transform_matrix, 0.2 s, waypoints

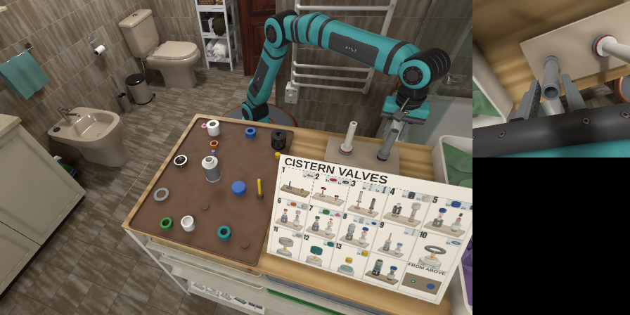R 787 322 133, 1 0 -100, -59 -81 -1, 34. Base. Camera 1304 -191 737, -67 2 -74, 15 98 -11
matrix: 0.808 -0.589 0.007 0.787 -0.589 -0.808 0.002 0.322 0.004 -0.006 -1.000 0.133; gripper: 0.034
base: 0.000 0.000 0.000

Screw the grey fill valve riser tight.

matrix: 1.000 -0.001 0.001 0.787 -0.001 -1.000 0.005 0.322 0.001 -0.005 -1.000 0.135
